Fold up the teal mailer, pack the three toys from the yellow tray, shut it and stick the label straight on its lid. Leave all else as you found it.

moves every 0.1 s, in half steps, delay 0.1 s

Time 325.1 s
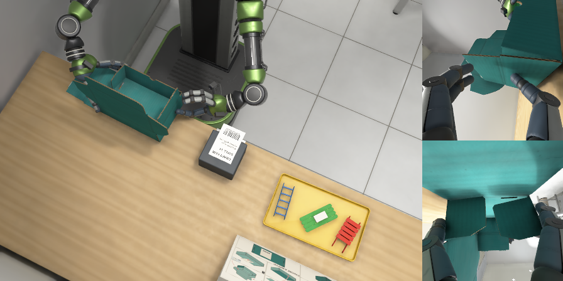C571 R427858421570561464545501589126t500410637i512579644m488588639e442807527 L486845399406469484471595487057t500537645i512463646m488463646e538806487

L487508492514492486500t500502501i500500501m500500501
Lt500508502i500496501m500496501
L496502499505496495500t500511503
Lt500509502
Lt500509501
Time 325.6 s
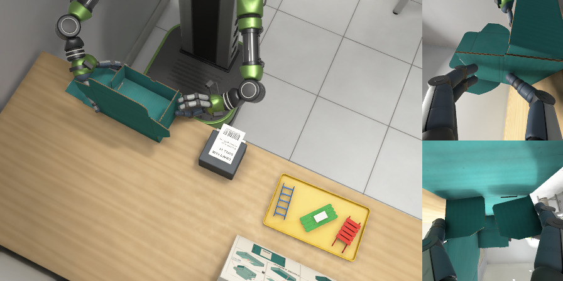C571 R427858421570561464545501589126t500410637i512578644m488588639e442807527 L484847397405478477479598494050t500533645i512466647m488466647e538806490

hold
Rt500503502m500498501 L497500504498502498500
Rt500501501m500499500 L491500505490508481500t500507501
R504498499t500499500m500501500 L485498508481514457500
L481496510476520438500t500505500
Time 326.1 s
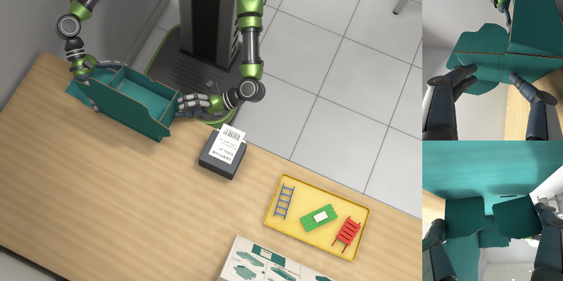C571 R427858420570561464545501589126t500408635i512579644m488588638e442807527 L483847397403487481489599490056t500538646i512465647m488465647e539806490

R506498497500500500500t500502501 L479496509473522430500
Rt500493493m500493503 L479498507473522428500t500498499i500503500m500502500
R504498497t500495496i500496502m500490505 L479500507473520428500t500491498i500506499m500505499
R503496496t500500499i500493503m500489506 L477502505475520428500t500487498i500510499m500508499
R503498496t500504503i500491503m500489505 L477504503479518427500t500489499
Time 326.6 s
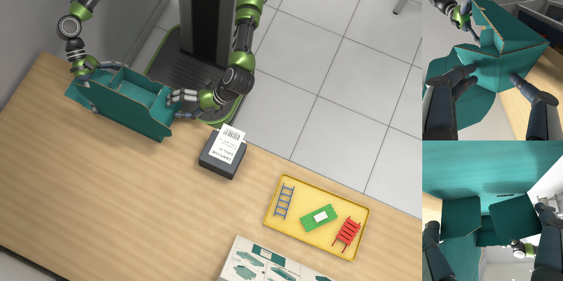C571 R427858420570561464545501589126t500403631i512576645m488584641e442807527 L478848399407537494537588470050t500534645i512465646m488469646e542805492

R503498496 L476506499484514423500t500502501i500500501m500496501
Rt500508505i500492503m500490505 L472508496488510422500i500498500
Ri500494502m500494503 L471512494488508424500t500506501
Rt500508505 L471516492487506428500t500504501i500498500m500497500
Rt500508505i500494502 L475524493482502437500
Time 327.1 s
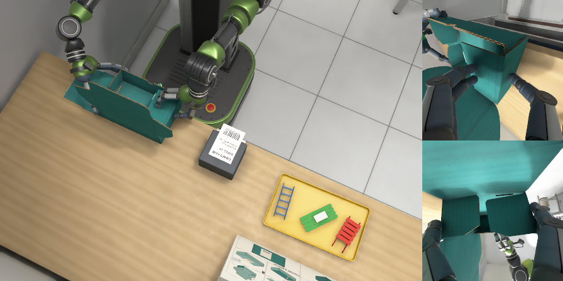C571 R427858419570561463545501589126t500406633i512570647m488576644e441807527 L474851398441581495574552458055t500537646i512464647m488466647e542807480

Rt500509505i500493502m500496503 L478526495479498449500
Rt500507504i500494501m500498502 L486522498480498467500i500501500
Rt500505503i500496501m500500501 Lt500499500
Rt500503502 Li500502500
Ri500498501 Lt500497499
